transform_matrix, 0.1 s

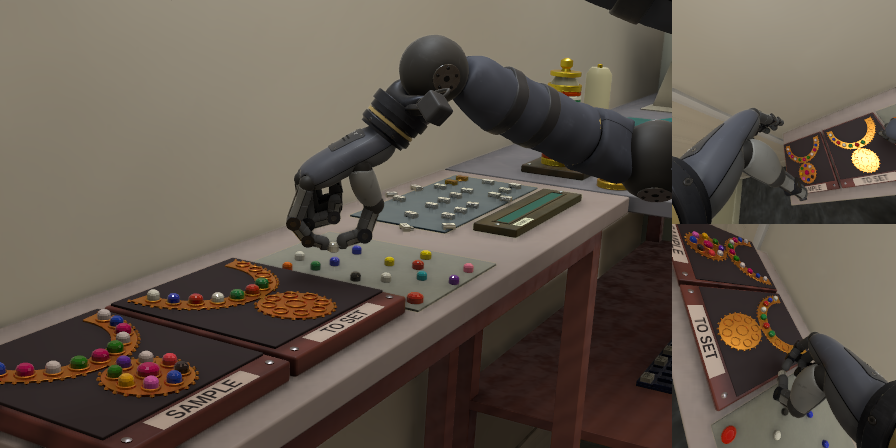R 594 -197 50, 0 0 -100, 90 43 0, 1, tips 18 34 106, 19 57 108, 7 43 65, -10 41 58, -22 41 53. L 611 11 365, 0 0 -100, -100 0 0, 96, tips 15 12 123, 21 -106 124, 4 -106 125, -13 -107 122, -28 -104 102. Camera 264 829 360, 29 -92 -25, -95 -31 4
right matrix: -0.426 0.905 -0.002 0.594 0.905 0.426 0.000 -0.197 0.001 -0.002 -1.000 0.050; gripper: 0.001; thumb: 0.018 0.034 0.106; index: 0.019 0.057 0.108; middle: 0.007 0.043 0.065; ring: -0.010 0.041 0.058; little: -0.022 0.041 0.053
left matrix: 0.001 -1.000 -0.001 0.611 -1.000 -0.001 0.001 0.011 -0.001 0.001 -1.000 0.365; gripper: 0.096; thumb: 0.015 0.012 0.123; index: 0.021 -0.106 0.124; middle: 0.004 -0.106 0.125; ring: -0.013 -0.107 0.122; little: -0.028 -0.104 0.102

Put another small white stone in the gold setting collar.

right matrix: -0.425 0.905 0.005 0.630 0.905 0.425 0.000 -0.166 -0.002 0.004 -1.000 0.048; gripper: 0.000; thumb: 0.019 0.038 0.104; index: 0.020 0.052 0.106; middle: 0.007 0.044 0.063; ring: -0.010 0.042 0.056; little: -0.022 0.042 0.051
left matrix: 0.001 -1.000 0.000 0.611 -1.000 -0.001 0.001 0.011 -0.001 0.000 -1.000 0.365
